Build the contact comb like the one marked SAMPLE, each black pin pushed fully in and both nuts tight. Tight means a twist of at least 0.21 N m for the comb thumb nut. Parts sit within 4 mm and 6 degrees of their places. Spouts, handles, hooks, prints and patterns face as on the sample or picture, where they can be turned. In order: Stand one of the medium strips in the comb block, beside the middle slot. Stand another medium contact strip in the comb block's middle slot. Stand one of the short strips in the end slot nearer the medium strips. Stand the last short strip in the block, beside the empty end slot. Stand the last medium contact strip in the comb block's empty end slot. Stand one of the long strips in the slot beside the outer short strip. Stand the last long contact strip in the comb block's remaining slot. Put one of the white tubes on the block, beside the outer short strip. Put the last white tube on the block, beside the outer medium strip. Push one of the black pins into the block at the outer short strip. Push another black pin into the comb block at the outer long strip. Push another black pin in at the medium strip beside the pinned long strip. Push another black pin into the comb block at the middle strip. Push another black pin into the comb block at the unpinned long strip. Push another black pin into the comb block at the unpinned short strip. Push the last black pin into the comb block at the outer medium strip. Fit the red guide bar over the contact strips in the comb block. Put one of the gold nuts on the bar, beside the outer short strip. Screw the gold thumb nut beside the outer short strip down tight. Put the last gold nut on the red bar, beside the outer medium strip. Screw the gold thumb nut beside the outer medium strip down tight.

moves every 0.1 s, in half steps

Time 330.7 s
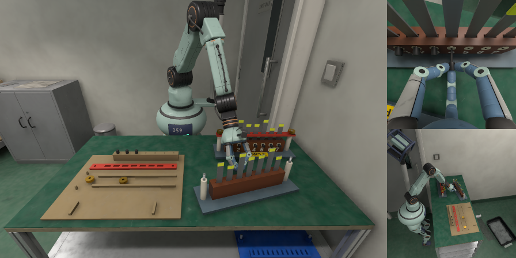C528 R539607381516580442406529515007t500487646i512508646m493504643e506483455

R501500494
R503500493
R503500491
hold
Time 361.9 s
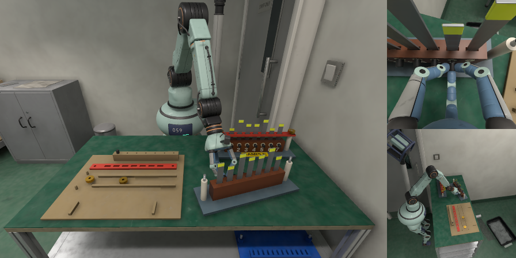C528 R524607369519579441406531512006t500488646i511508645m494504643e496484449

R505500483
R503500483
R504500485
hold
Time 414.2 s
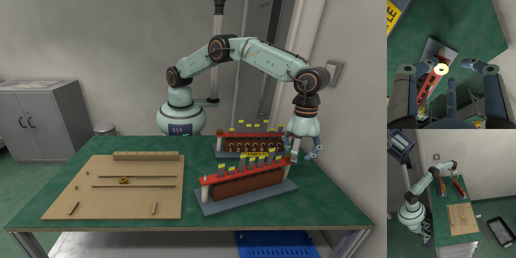C528 R586588373506599492532490406050t500463648i527515647m474516646e528510445

R528502475t500507499
R505502467t500508499
R477500469t500504499
R458500477
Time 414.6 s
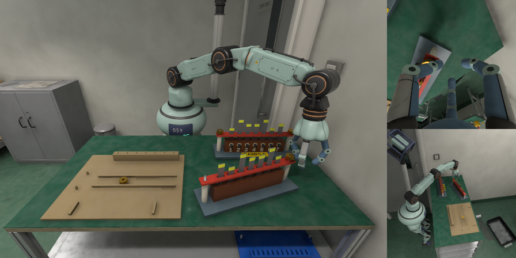C528 R587588367506599492531490405041t500476645i527515647m474516646e530520441

R442500491
R447502511t500493502
R472502527t500491503
R495502533t500491502
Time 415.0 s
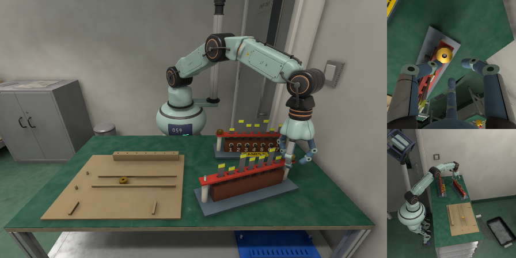C528 R578589370506599492531490406045t500470646i527515647m474516646e524509443

R521500527t500497501
R541500517
R549500504
R547502490t500505499
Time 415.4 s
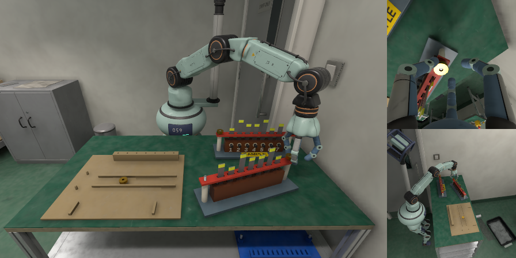C528 R585588373506599492532490406050t500463648i527515647m474516646e528511445

R528502475t500507498
R503502467t500507498
R477500469t500503499
R458500477
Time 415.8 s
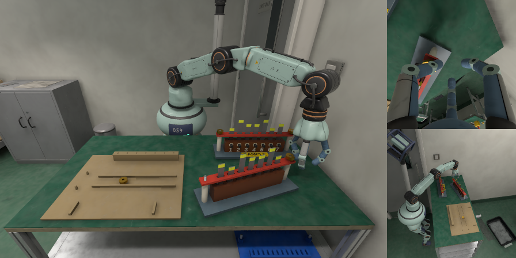C528 R587589367506599492531490405042t500475645i527515647m474516646e530520441

R442498491
R445500511t500493503
R470502527t500490503
R495502533
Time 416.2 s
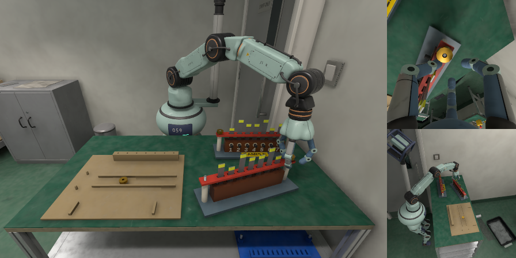C528 R578589369506599492531490405045t500470646i527515647m474516646e524509443

R523500527t500498500
R537500518
R530500509t500502500
R514502502t500505499
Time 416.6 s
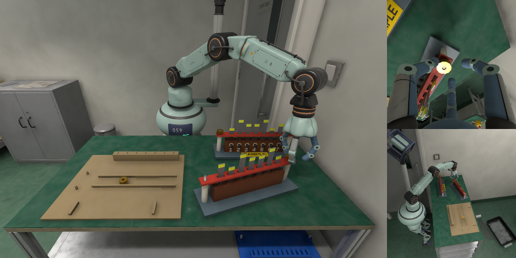C528 R583589374506599492532490406049t500464647i527515647m474516646e527509445

Rt500506499
R502500498t500507499
R506500497t500508499
R521500492t500508498
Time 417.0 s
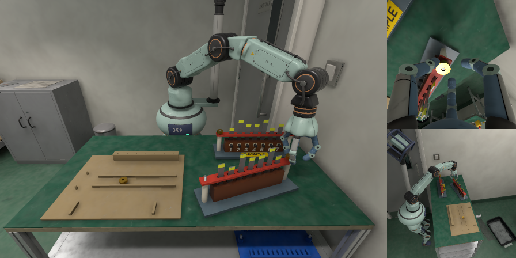C528 R584589374506600492532491406048t500465648i527515647m474516646e527509445

R534500484t500509498
R526500473
R502502465t500508498
R477502469t500503499
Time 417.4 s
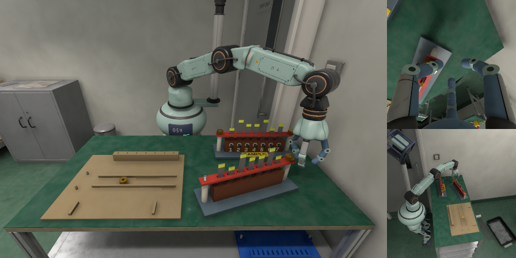C528 R588589368506599492531490405042t500475645i527515647m474516646e531520442

R458500479t500501500
R450498494t500496501
R451500510t500493502
R472502525t500491502
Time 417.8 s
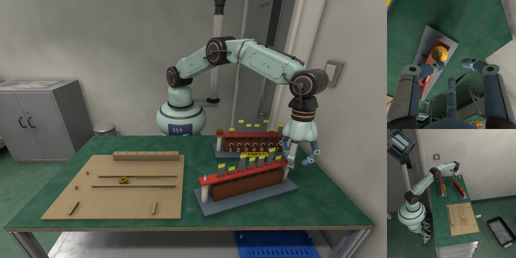C528 R579589367506599492531490405041t500476645i527515647m474516646e525512442

R495500531t500492502
R523500529t500496501
R542500519
R550500506
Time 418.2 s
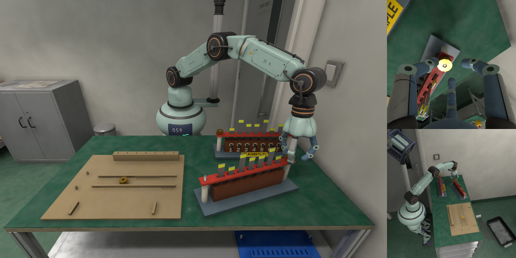C528 R583588373506599492532490406049t500463648i527515647m474516646e526508445

R547504490t500505499
R530502475t500507499
R505502467t500507499
R477500469t500505499
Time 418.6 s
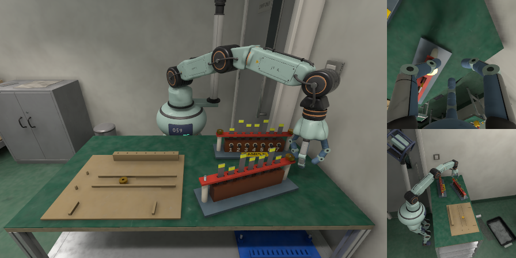C528 R589589369506599492531490406046t500468647i527515647m474516646e531519442

R458500477
R441498489
R445500511t500494502
R465502532t500492502
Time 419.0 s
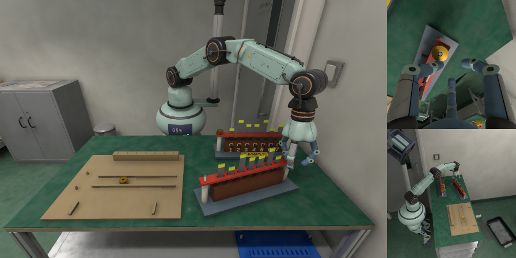C528 R578589368506599492531490405043t500473646i527515647m474516646e525512442

R487500545
R511500543
R524500535
R519500519
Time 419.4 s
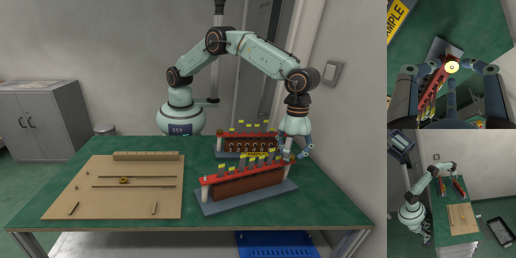C528 R580589376506599491531490406045t500469646i527515647m474516646e525503447

R507500507
hold
hold
R531498481
R555498463
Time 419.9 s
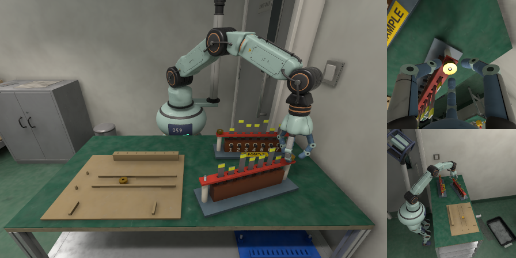C528 R583588375506599492531490406045t500469646i527515647m474516646e527507446

R540504459
R510502460
R477500469t500502500
R456500477
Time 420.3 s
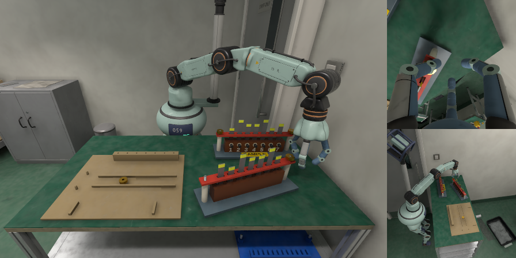C528 R588589368507599492531490405044t500471646i527515647m474516646e531520442

R440500490
R443500511t500493502
R465500532t500491503
R487500545t500493502
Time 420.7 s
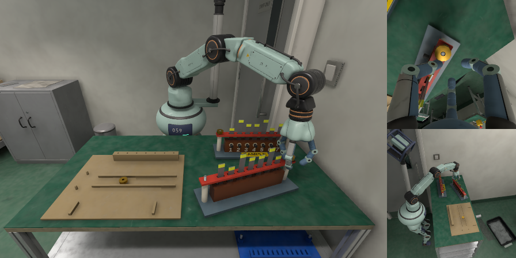C528 R577589369506599492531490405045t500470647i527515647m474516646e524509443

R510500545t500498500
R524500535
R521500519t500501499
R507500507t500501500
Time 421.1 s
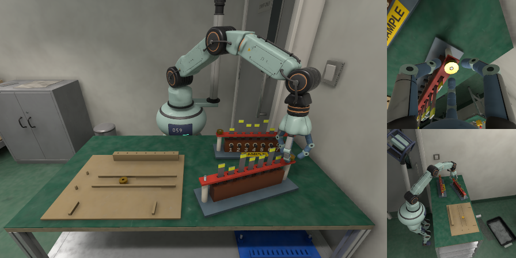C528 R581589377506599491531490406046t500468647i527515647m474516646e525503447

hold
hold
R502506498509500507500t500505500i495498500m504497500
R504512497518496513500
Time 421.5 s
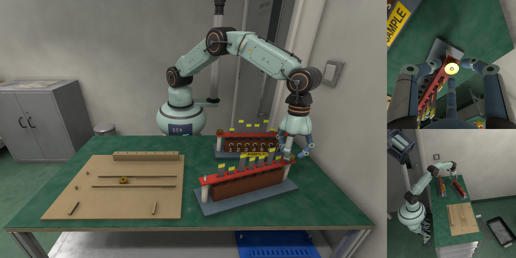C528 R581589377504600494532493405044t500470647i526515647m474515646e526506446

R504512499514472510500t500505500i496498500
R500504500505444503500t500505499i494496498m505497498
R498498500500420500500t500501500i499499500m501500500
R498500500498404500500
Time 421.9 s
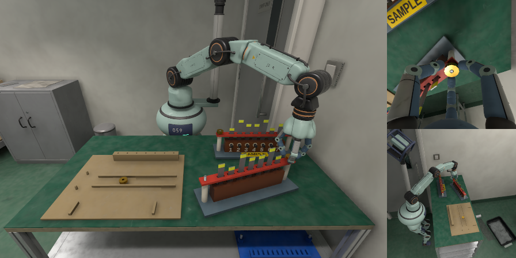C528 R581590377500600501565500424032t500476646i520512646m479512646e528513444

R500502500498400500500i502501501m499500501
R502500500500400500500t500504500i497498500m503498500
R502498500500412500500
R500500500500438500500t500501500i498499500m501499500
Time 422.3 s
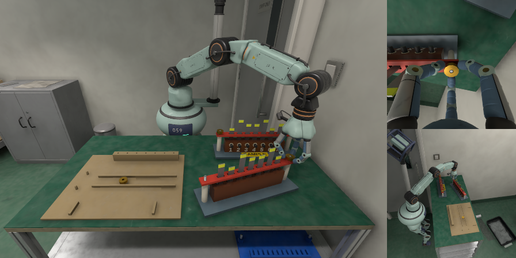C528 R581590377500600500599500486029t500478647i519511647m480512646e528513444

R500500500500498500500t500505498i493496497m506496498
R500500500500560500500t500509496i488493494m511494495
R500500500500596500500t500506498i492496497m507496497
R500500500500608500500i492497497m507496497
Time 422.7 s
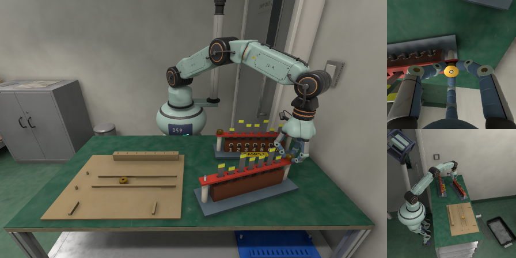C528 R581591377500600500594500466024t500480645i518509646m483511646e528512444

R500500500500610500500t500505498i490497496m507495497
R500500500500610500500t500504498i492497497m506496497
R498500500502604500500t500501499i497499499m502498499
R498500500502588500500t500499500i501501500m499500500
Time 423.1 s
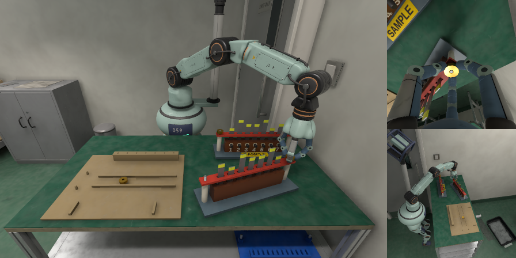C528 R581591377500600500532500405025t500480645i519508646m484513646e528513444

R498500500500524500500t500497500i502503500m496500500
R500500500500454500500i502502500
R500500500500414500500m498500500
R500500500500398500500
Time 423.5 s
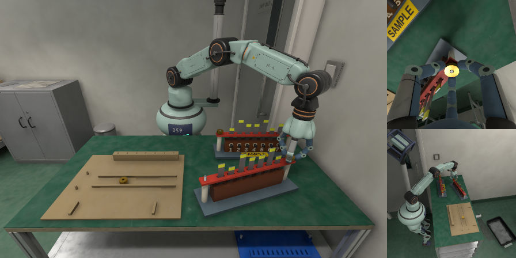C528 R581591377500600501540501408030t500477645i521510646m480513646e528513444

R500500500498392500500t500498500i501501500m499500500
R500500500498390500500t500498501i501502500m499500501
R500500500500402500500m498500501
R500500500500420500500t500499501
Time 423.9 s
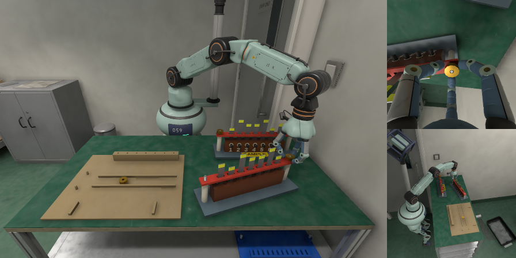C528 R581591377500600500596500473033t500475646i522512646m479513646e528512444

R500500500500454500500
hold
R500500500500498500500
Rt500505500i496498500m504498500
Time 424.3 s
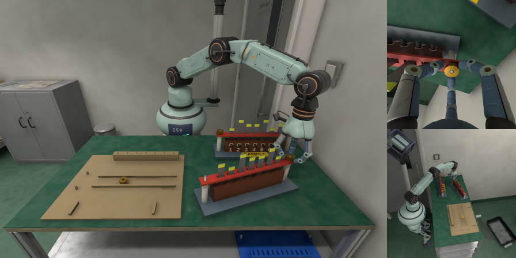C528 R581590377500600500600500493034t500475647i522512646m478513647e528512444

hold
Rt500505500m504497500
Rt500505500i496498500m504497500
Rt500500499i499499500m501500500
Rt500508496i491495495m510494495
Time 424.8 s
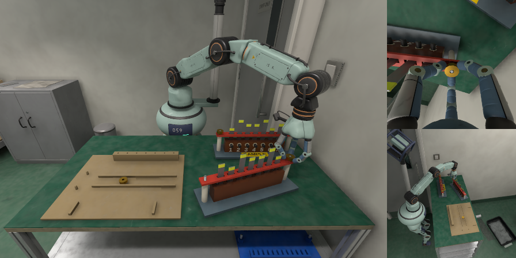C528 R581590377500600500600500493026t500479647i518511647m482511647e528512444

Rt500515493i482490490m519489489
Rt500519491i478487487m523487486
Rt500519490i477487486m524486484
hold
Rt500518491i478488487m524486485
R502498500500502500500
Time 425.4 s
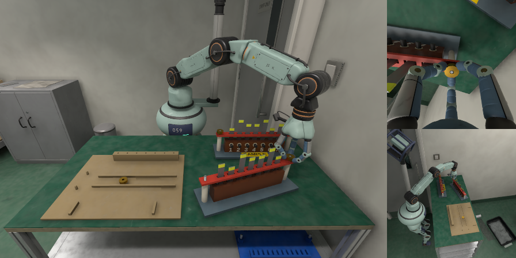C528 R581591377500600500600500493022t500481646i517509645m483510646e528512444

R502498500500514500500
R502498500500532500500
R500498500500550500500
R500498500500562500500i476491487m521485486
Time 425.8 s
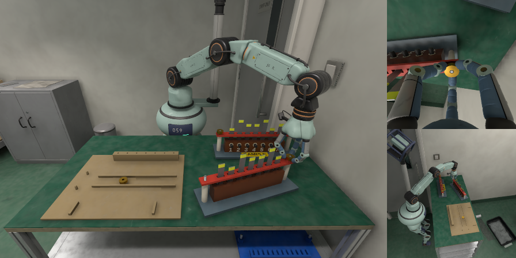C528 R581591377500600500593500464022t500482646i518506646m485512646e528513444

R500498500500568500500
R500498500500568500500t500517491i475494487m519483486
R500498500500568500500
R500498500500564500500i475496487m518482486
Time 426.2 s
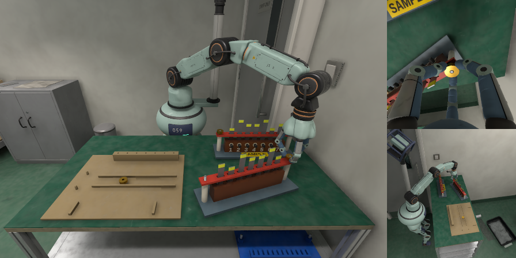C528 R581591377499600500564501423022t500482646i519505645m486513646e528513444

R500498500500564500500
R500498500500562500500i473498487m517479486
R500498500500544500500
R500498500500526498500i471500487m516476486
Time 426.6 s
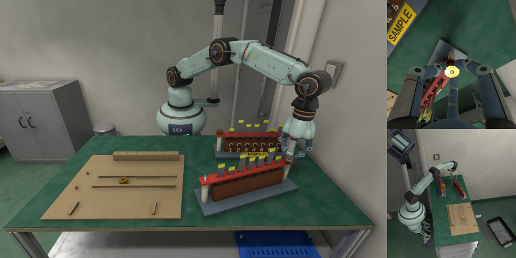C528 R581591377499600501532501405022t500482645i519504645m486514646e529513444

R500498498500518498500
R500500500500496500500i471502486m516475485
hold
Rt501517492i471503487m515474485
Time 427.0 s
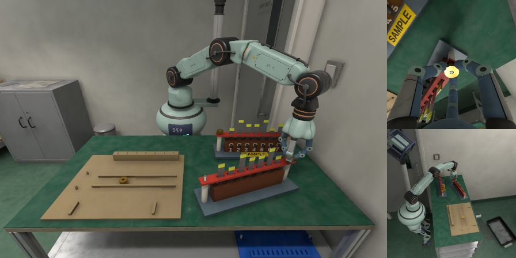C528 R581591377500600500533500406022t500482645i518505645m485514646e528513444

hold
Rt501517492i471503487m516473485
Rt500511495i480501492m513482491
Rt500503499i495500499m503495499
Rt500498500i501500500m499501500
Rt500496500i503502500m497501500
Rt500493500i505505500m494502500
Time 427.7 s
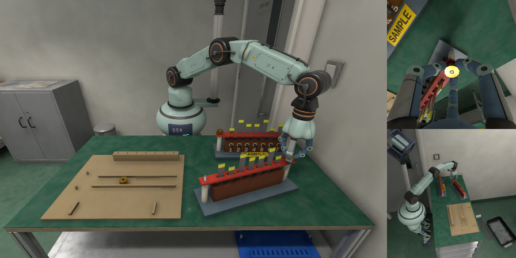C528 R581591377500600500533500405028t500479646i521505646m483515646e528513444

Rt500492500i505507500m492500500
Rt500495500i504508500
Ri501505500m496499500
R500496500i500503501m499499500
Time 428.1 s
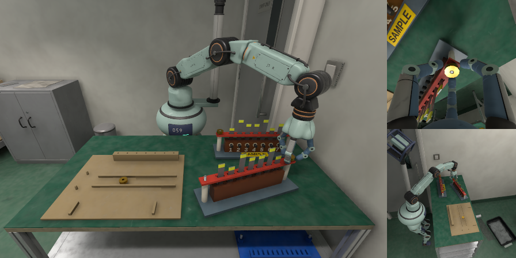C528 R581591377500600501532501405040t500473646i525513646m476515647e528513444

R500488500t500499501
R498478502500500502500m500499500
R494464511499504504500
R483456521499510506500
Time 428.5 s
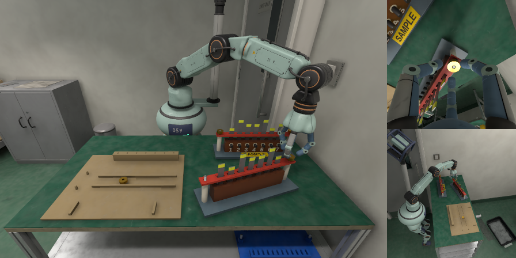C528 R580585379498600500530501405040t500472647i525514647m476514647e528510445

R457460536500518510500
R432470540500524512500
R412480529503528508500
R398492511507528503500
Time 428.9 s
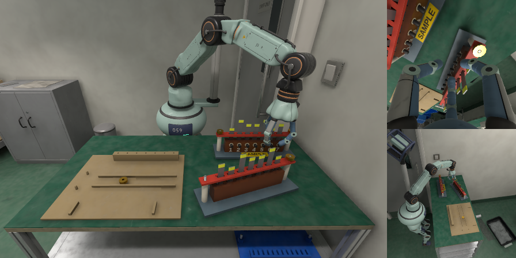C528 R567579385492600501514502401040t500472647i525514647m476514647e520495451

R394502495506526499500
R392508487505526495500m499500500
R394510487505528495500
R394512487503528495500
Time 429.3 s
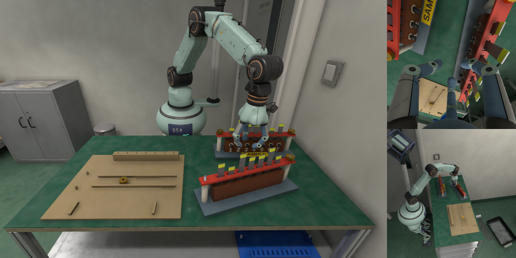C528 R540581383496600507491507401041t500472647i525514647m475514647e507487451

R396514487502528498500
R394516487500528498500
R397518489500526498500
R395520489498526498500
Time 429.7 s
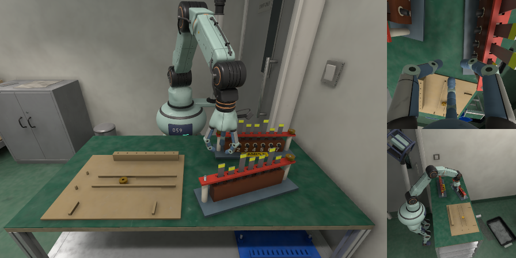C528 R520584381500600507473507404041t500472647i525514647m475514647e496483450

R393520489495528497500
R397520489495528497500
R395520489496526499500
R397520489494526499500
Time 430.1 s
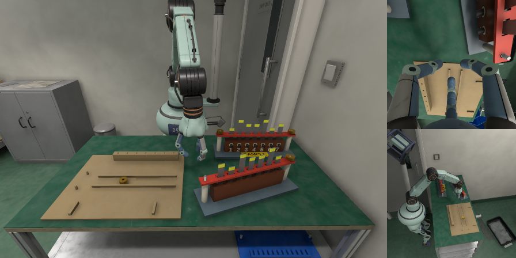C528 R494589378504600503452505412041t500472647i525514647m475514647e485482449

R395520491492526499500
R397520493492526499500
R397522493494526501500
R397522493494526503500
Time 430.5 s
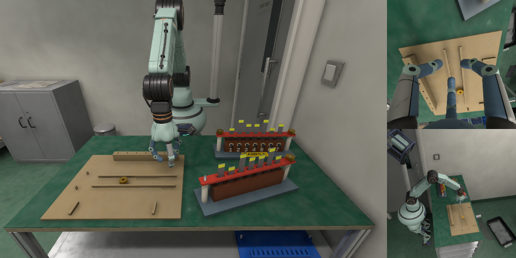C528 R472594376505600497436501424041t500472647i525514647m475514647e475482449

R395524493492526503500
R395522493492526501500
R395522493492526501500
R397520493492526501500
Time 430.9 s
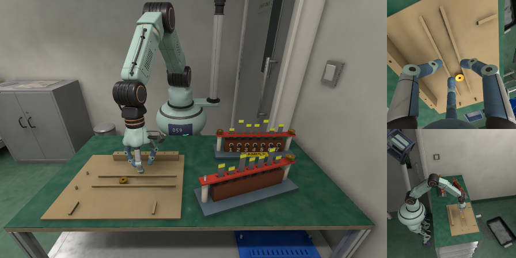C528 R449599374503600491422497438041t500472647i525514647m475514647e465484447

R402518494490524502500
R410522495488522502500
R438530494490514502500
R463532496494508503500
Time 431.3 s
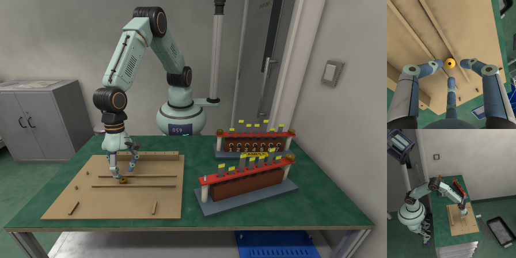C528 R432605373501599484414493450041t500472647i525514647m475514647e456488446

R486518498498504502500
R498506500
hold
R500500500
R502502500
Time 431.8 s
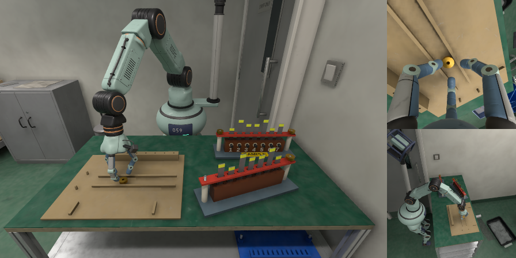C528 R431606373500599484413492451041t500472647i525514647m475514647e455489445

R507514503498498500500
R511526504
R507528503
R502524502
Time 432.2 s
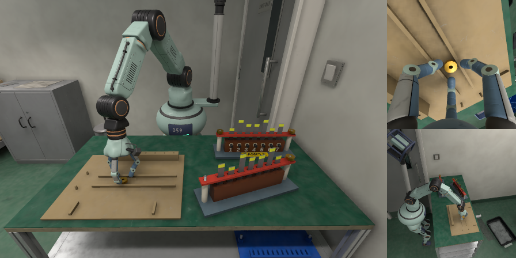C528 R432611373500599483414491450041t500472647i525514647m475514647e455491444

R500518500
R500510500
R500504500
hold
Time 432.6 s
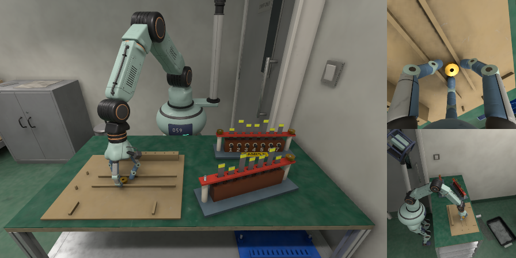C528 R432613373500599483414491450041t500472647i525514647m475514647e455492443

Rt500509500i492496500m507496500
Rt500513500i489494500m510494500
Rt500513500i489494500m511494500
Rt500509500i499499499m511494500
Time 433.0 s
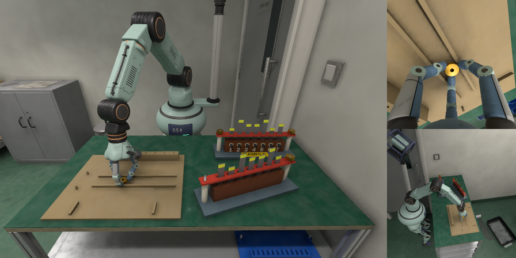C528 R432613373500598483414491450026t500481648i520512649m481511648e455492443

Rt500503498i494496497m504498498
Rt500506496i489493494m508495495
R500500500m507494494
R500494500t500505497i490495495m505495496
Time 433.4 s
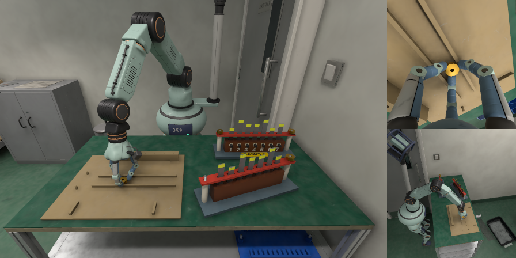C528 R432613373500598483414491450026t500482647i520512648m482511647e455492443

R500488500m505496497
R500480500i493496497
R500480500t500504498i498498499m504496498
Ri497497498m505495497
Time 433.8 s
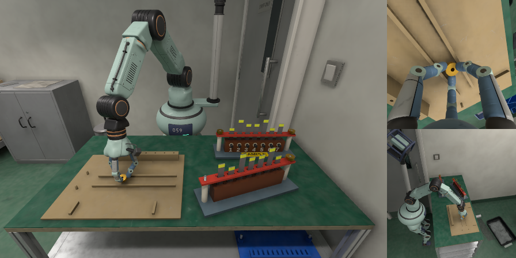C528 R432610373500599483414491450022t500482647i515509646m482511647e455490444

R500496500t500505498i496497498
Ri495497498m506495497
Rt500507498i494497498m507494497
R502500498t500507497i494497497
